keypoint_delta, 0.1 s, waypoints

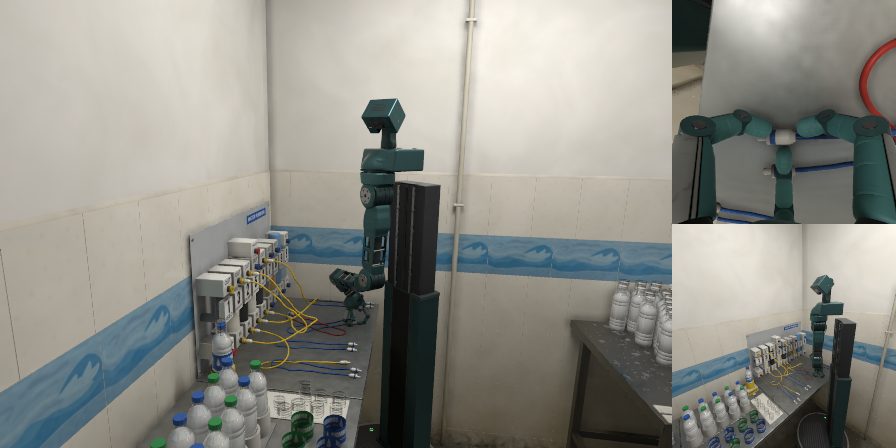R 98 846 1834, 6 100 5, -97 5 25, 30, tips 0 -23 136, 21 12 137, -20 12 136. Base. Camera 849, 0 20 98, 100 -1 0

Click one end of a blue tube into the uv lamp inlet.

R498504500510498497502501500t500500500i500500500m500500500 B500500500
